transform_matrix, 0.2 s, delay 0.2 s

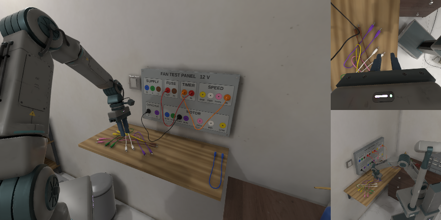R 340 384 122, 15 -22 -96, -73 -69 5, 26. Base. Camera 212 -313 487, 42 84 -34, 90 -44 2
matrix: 0.672 -0.726 0.149 0.340 -0.692 -0.687 -0.222 0.384 0.264 0.046 -0.963 0.122; gripper: 0.026
base: 0.000 0.000 0.000

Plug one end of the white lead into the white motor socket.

matrix: 0.085 -0.996 0.010 0.332 -0.886 -0.080 -0.457 0.374 0.456 0.030 -0.890 0.065
